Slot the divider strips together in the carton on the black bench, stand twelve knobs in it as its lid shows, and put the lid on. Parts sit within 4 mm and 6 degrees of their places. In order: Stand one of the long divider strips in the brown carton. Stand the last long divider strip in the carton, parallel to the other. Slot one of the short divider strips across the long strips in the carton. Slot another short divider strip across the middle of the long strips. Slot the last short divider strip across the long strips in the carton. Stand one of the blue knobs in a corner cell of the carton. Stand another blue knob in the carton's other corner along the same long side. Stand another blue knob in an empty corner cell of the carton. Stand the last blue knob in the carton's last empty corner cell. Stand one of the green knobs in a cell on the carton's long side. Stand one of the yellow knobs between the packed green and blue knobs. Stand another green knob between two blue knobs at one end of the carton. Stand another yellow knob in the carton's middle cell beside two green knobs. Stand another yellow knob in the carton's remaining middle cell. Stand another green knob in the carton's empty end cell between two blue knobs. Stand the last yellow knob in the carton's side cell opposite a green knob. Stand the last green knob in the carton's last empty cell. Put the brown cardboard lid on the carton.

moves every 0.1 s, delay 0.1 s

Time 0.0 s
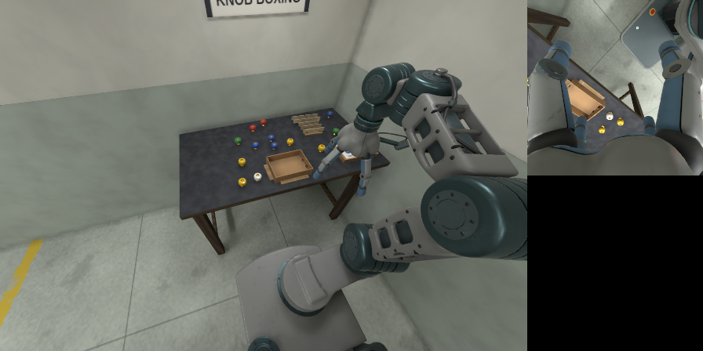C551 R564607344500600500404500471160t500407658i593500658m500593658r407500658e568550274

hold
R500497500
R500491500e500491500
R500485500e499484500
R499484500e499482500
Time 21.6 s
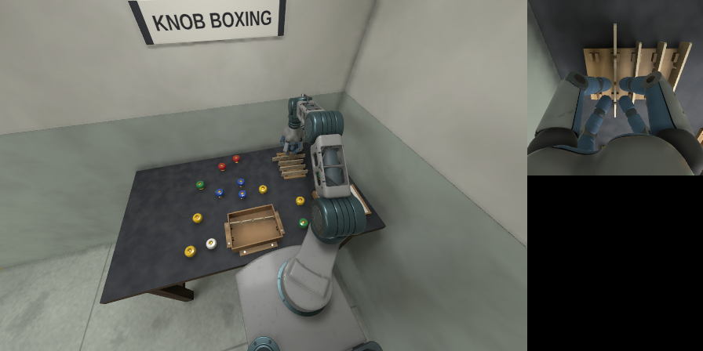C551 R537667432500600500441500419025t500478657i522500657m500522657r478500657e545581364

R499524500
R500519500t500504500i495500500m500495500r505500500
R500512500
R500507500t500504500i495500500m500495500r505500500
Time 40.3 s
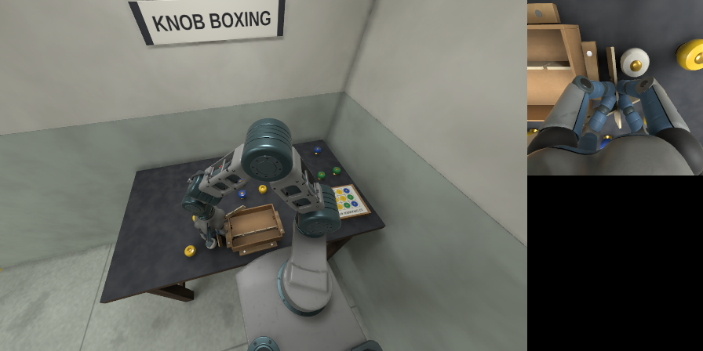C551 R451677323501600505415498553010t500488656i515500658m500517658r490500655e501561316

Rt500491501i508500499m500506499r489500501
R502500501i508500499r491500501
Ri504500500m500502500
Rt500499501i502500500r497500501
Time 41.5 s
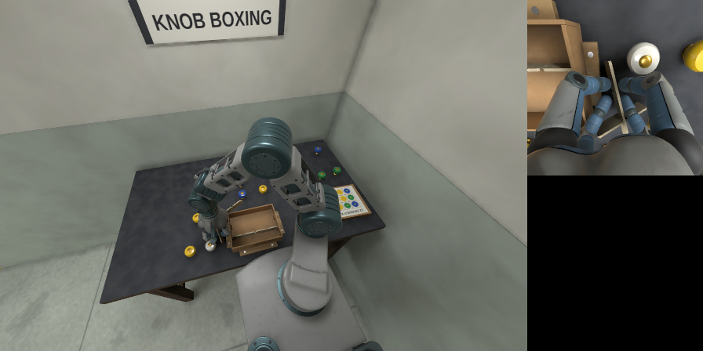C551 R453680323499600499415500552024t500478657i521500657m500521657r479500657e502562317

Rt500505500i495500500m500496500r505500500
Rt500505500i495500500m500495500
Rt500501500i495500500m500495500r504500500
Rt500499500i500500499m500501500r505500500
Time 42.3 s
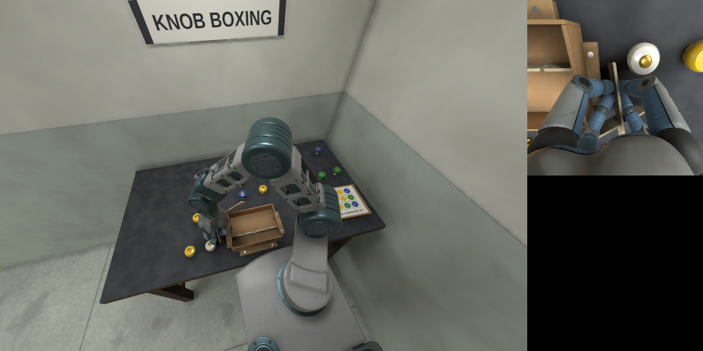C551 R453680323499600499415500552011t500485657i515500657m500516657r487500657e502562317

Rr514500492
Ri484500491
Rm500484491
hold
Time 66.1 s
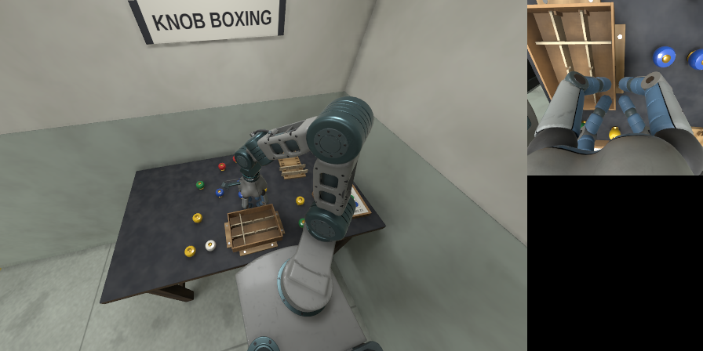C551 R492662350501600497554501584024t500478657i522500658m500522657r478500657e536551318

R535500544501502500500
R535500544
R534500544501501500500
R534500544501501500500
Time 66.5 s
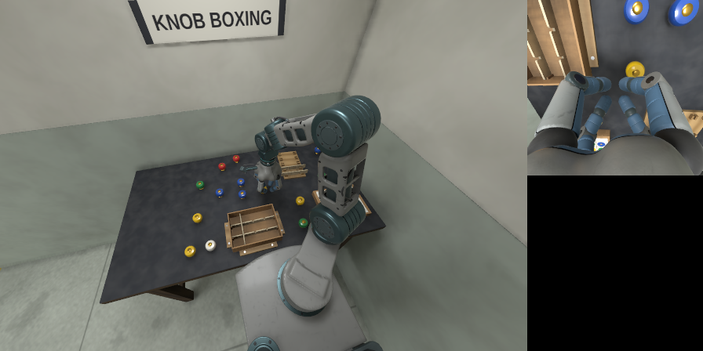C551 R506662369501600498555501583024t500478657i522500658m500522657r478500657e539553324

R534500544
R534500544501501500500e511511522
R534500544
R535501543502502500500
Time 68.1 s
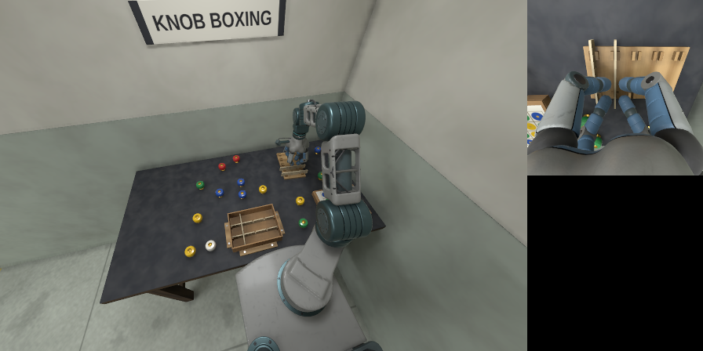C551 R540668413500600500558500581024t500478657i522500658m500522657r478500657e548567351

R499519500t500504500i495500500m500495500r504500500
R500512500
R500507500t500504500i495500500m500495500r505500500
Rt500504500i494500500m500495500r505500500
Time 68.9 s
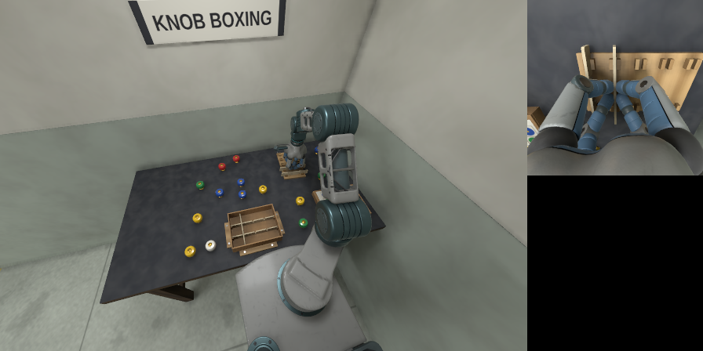C551 R540677412500600500559500581010t500485657i514500658m500514658r485500658e547571354

R500492499t500509495i485500491m500486492r514500492
R500477499t500511494i482500489m500482490r518500490
R496467493501496500500i483500490m500484490
R490468483500489500500m500484491r516500491
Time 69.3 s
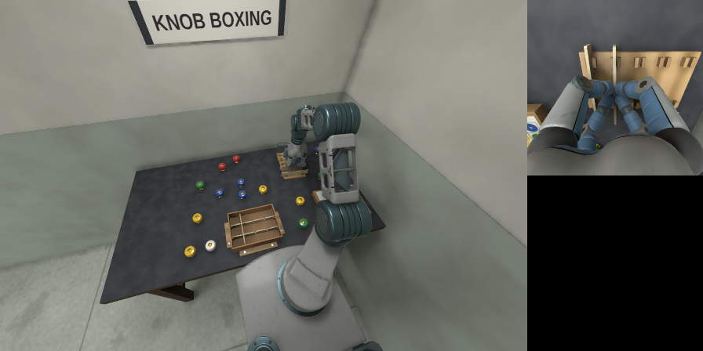C551 R540673412500600500559500581007t500487656i512500657m500512657r487500657e548569352

R485475474500484500500e501484473
R482484469500482500500
R480492466499481500500
R478497465499481500500
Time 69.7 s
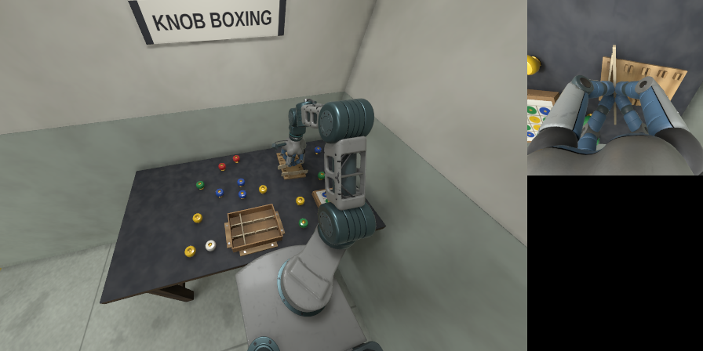C551 R534662403500600501542499591006t500487656i512500657m500512657r487500657e548561341

R478500465499481500500
R480500465500481500500
R480500465500481500500
R479500465499481500500
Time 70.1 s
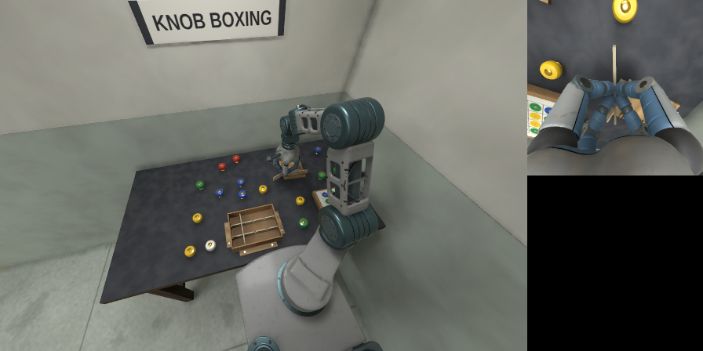C551 R525661388500600501515499599006t500487656i512500657m500512657r487500657e546556331

R479500465499481500500
R479500465499481500500
R479500464499481500500
R479500465499481500500
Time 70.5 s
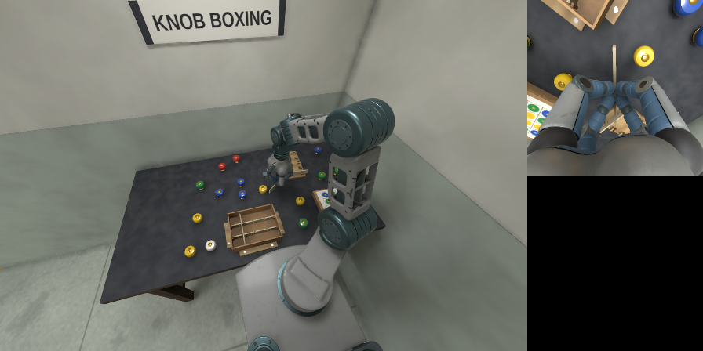C551 R516661373500600501487499599006t500487656i512500657m500512657r487500657e546553322

R479500465500481500500
R479500465500481500500
R479500465499481500500
R479500465499481500500
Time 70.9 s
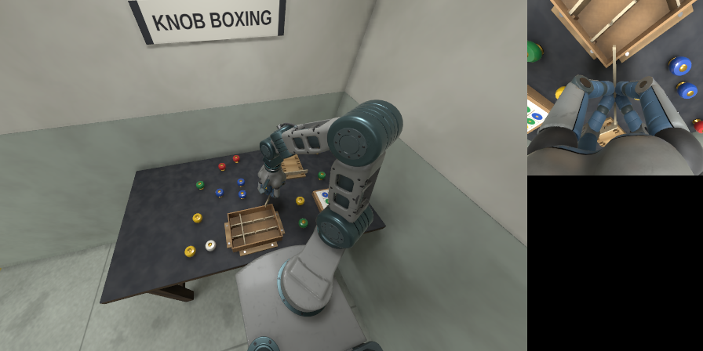C551 R507661358500600501459499591006t500487656i512500657m500512657r487500657e545551315

R479500465499481500500
R479501465499481500500
R479502465499481500500
R479504465499481500500
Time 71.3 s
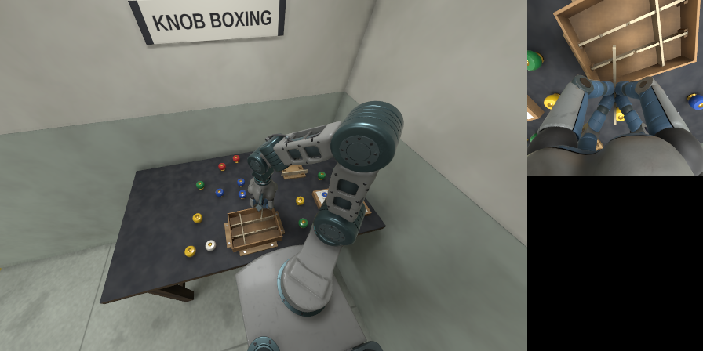C551 R498661343500600501436500577006t500487656i512500657m500512657r487500657e544550312

R481507468500482500500e491503497
R484512473500483501500e488504498
R490512481499488501500
R495507492499494500500i484499491r517499490
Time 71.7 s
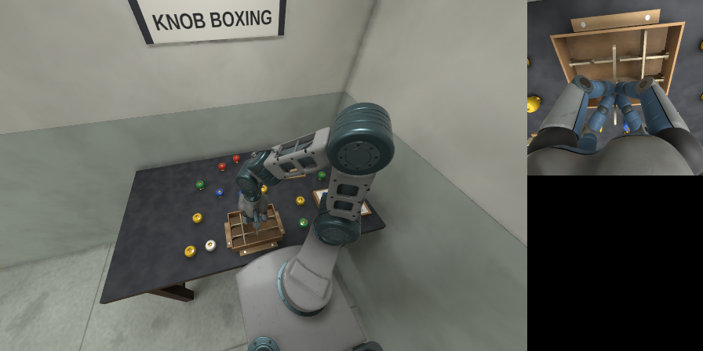C551 R490664330500600501418500557006t500487656i512500657m500512657r487500657e540551311

hold
hold
hold
hold
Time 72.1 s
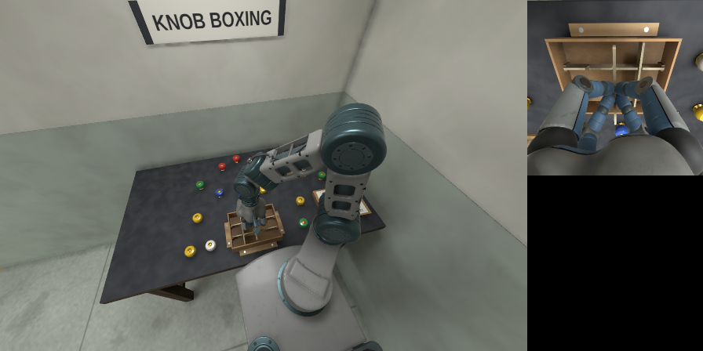C551 R489666328500600500415500552006t500487656i512500657m500512657r487500656e538551311

hold
R501502499
R502504498500501500500
R502507498
R501509500
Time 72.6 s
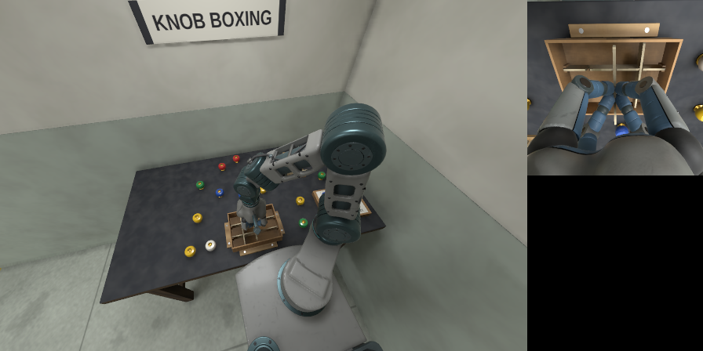C551 R490667327500600500415500553006t500487656i512500657m500512657r487500656e538551311

R500512500
R500513500
R500513500e492505501
R500513500e493506500
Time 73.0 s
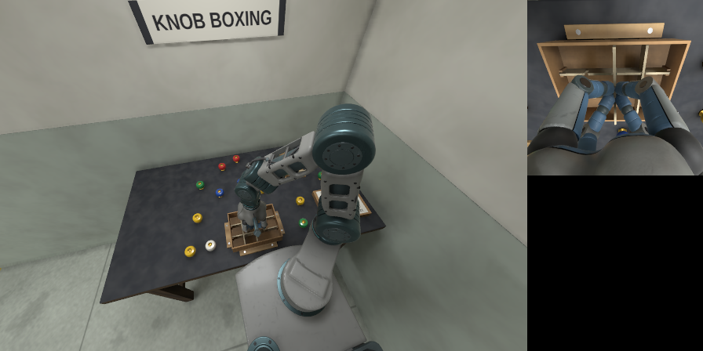C551 R490672327500600500415500553006t500487656i512500657m500512657r487500656e535552312

R500512500i484499491r516499490
R500511500i484499491r516499490
R500509500i484499491r516499490
R500507500i484499491r516499491
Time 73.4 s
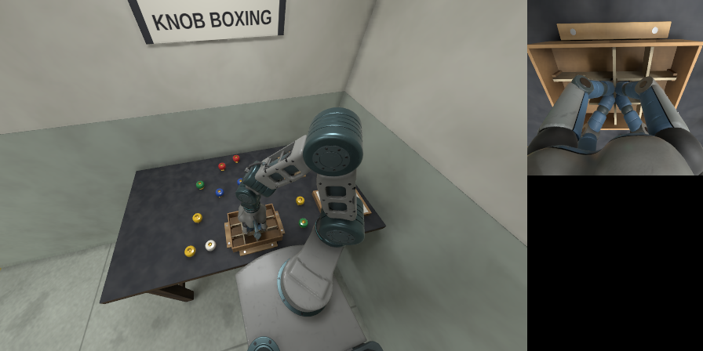C551 R490677327500600500415500553006t500487656i512500657m500512657r487500656e531554313

Ri484499491r516499491
Ri484499491r516499491
Ri484499491r516499491
Ri484499491r516499491
Ri484499491r516499491
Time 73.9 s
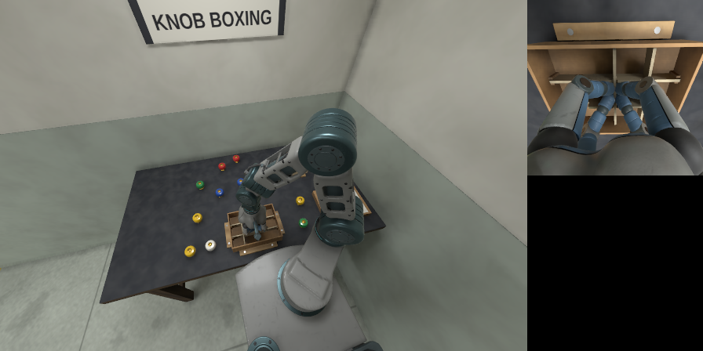C551 R490678327500600500415500553006t500487656i512500657m500512657r487500656e530555314

Rt500504498i492499496m500492496r508499496
Rt500501500i499500500m500499500r501500500
R500500500t500498500i502500500m500502500r498500500
hold
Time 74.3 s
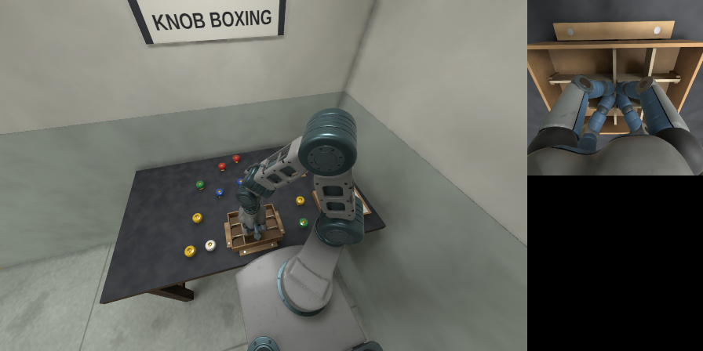C551 R490678327500600500415500553007t500486656i513500657m500513657r487500657e530554314

hold
hold
R500498500t500498501i502500500m500501500r499500500
R500496500t500497500
R500492500t500493501i507500500m500507500r494500500
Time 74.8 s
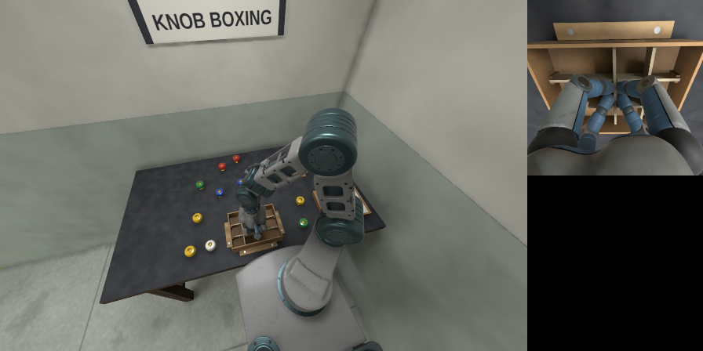C551 R490678327500600500415500553011t500485656i515500657m500515657r485500657e530554313

R500488500t500492501m500508500r493500500
R500484500i507500500m500508500r493500501
R500479500
R503475503500502500500t500502500i501500500m500500501r500500501
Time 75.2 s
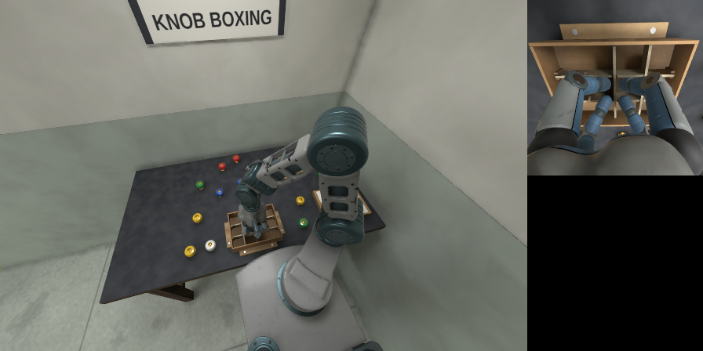C551 R490673327500600500415500553027t500477657i521500657m500522657r478500657e534553312

R507473509500505500500t500502500m500498500
R512478518500510500500m500498500
R517488526500515500500
R520496531500518500500
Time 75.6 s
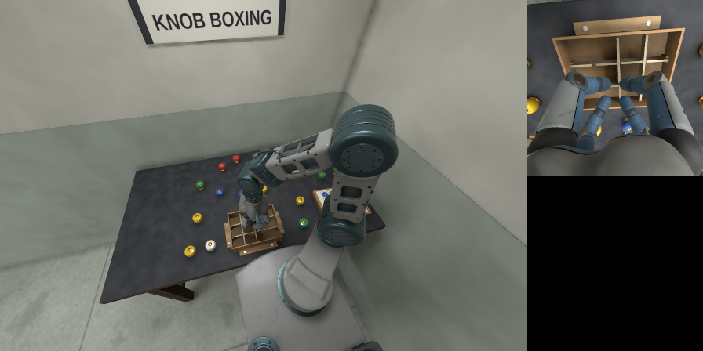C551 R492663331500600500419499559025t500478657i523500657m500522657r478500658e543551310

R522499532500520500500
R522500532500520500500
R522500532500520500500
R522501532500520499500
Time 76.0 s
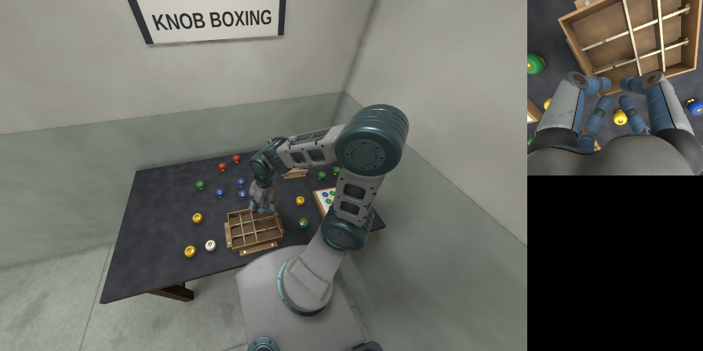C551 R501662344499600500439500579025t500478657i522500657m500522657r478500658e547551311

R522500532500520499500
R521500532500519500500
R521500532501519500500
R522500532501520500500
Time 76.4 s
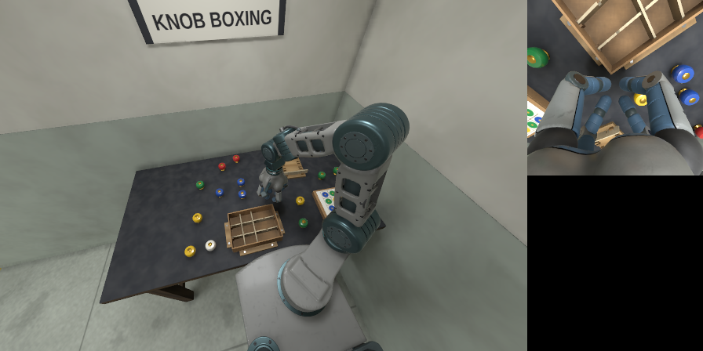C551 R511662358500600499464500593025t500478657i522500657m500522657r478500658e548552315

R522500532500520500500
R522500532500519500500
R521500532501519500500
R521500532501520499500
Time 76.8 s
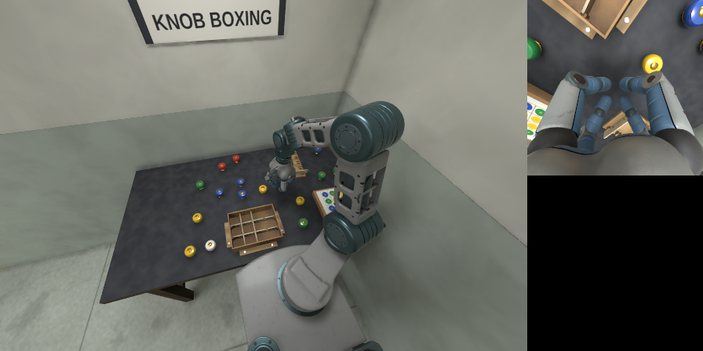C551 R520662371499600499492501600025t500478657i522500657m500522657r478500658e548554321

R522500532500520499500
R522501532500520500500e506510518
R522501532501519500500
R522502532501519500500
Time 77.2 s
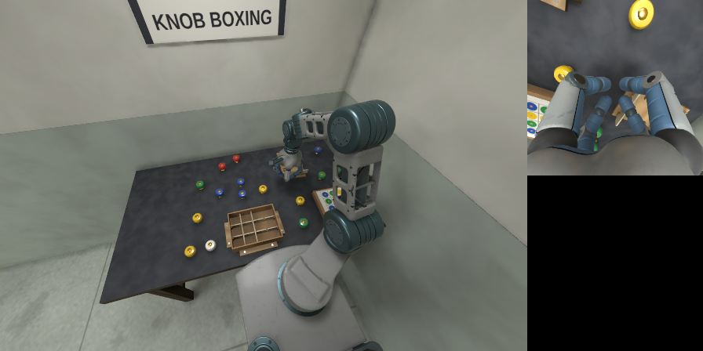C551 R529662385500600499522501598025t500478657i522500657m500522657r478500658e550557329

R520503532500519500500
R519507530500519500500
R518512525501518500500
R512513517501514499500
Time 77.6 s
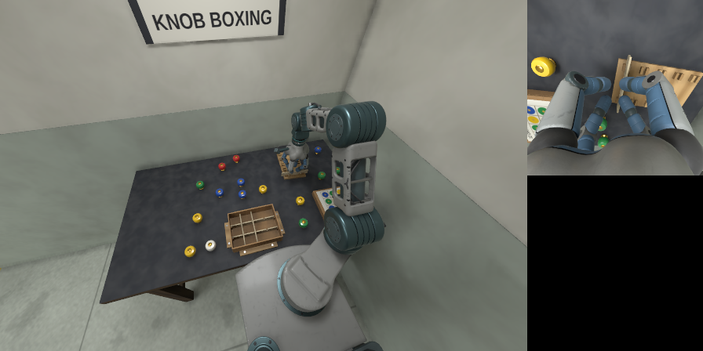C551 R538664398499600499548501588025t500478657i522500657m500522657r478500658e552562338

R505507508
hold
hold
hold
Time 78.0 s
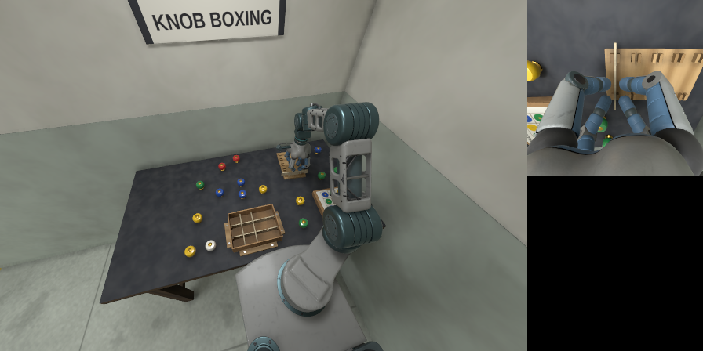C551 R541667403500600500559500581025t500478657i522500657m500522657r478500658e552564342

R500510500
R500518499501500501500
R500521500
R500518500t500504500i496500500m500495500r506500499
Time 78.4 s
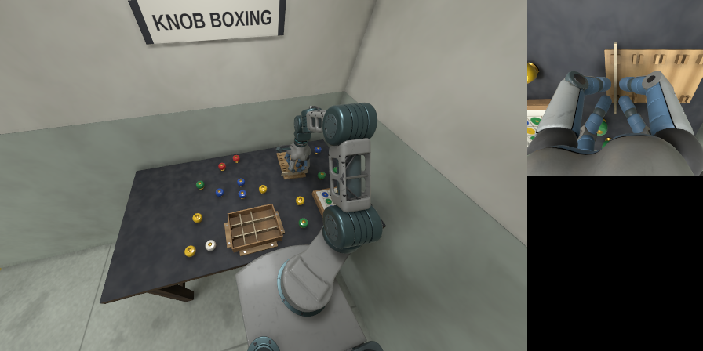C551 R541671402500600500559500581025t500478657i522500657m500522657r478500658e552565343

R500513500r506500499
R500507500t500504500i496500500m500495500r505500500
Rt500504500i496500500m500495500r504500500
Rt500504500i496500500m500495500r504500500
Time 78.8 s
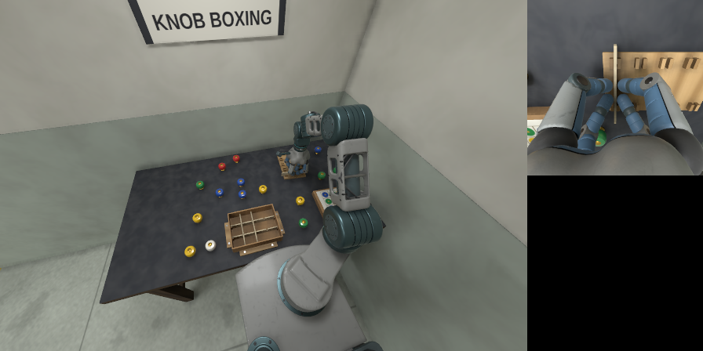C551 R541676402499600500559500581017t500482657i519500657m500518657r483500657e552567346

Rt500505500i496500500m500495500r505500500
Rt500505500i496500500m500500499r499500500
Rt500501500i499500500m500498499r501500500
R499492499t500504497i493500496m500491495r508500495
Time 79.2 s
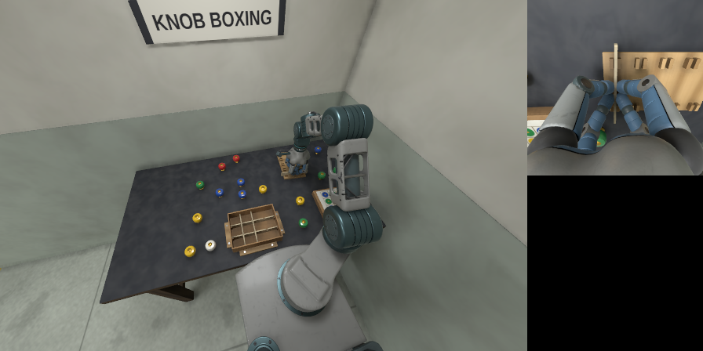C551 R541676403499600501559500581009t500486658i515500658m500515658r486500658e551567346

R499477499t500508495i487500493m500483492r516500492
R497469494500496500500t500511493i483500490m500480489r519500489
R493470486500490500500t500510494m500482490
R489477478499484499500
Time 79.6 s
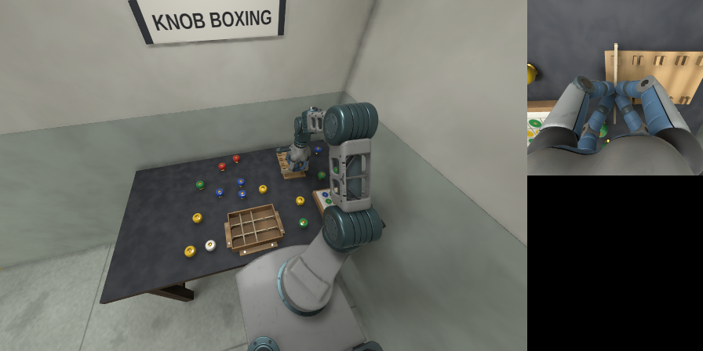C551 R541669402499600501557500582006t500488656i513500656m500512657r488500657e552564342

R486484474499482499500
R484491472500481500500t500509495i486500492r517500491
R484496471500481500500
R484498470500481500500
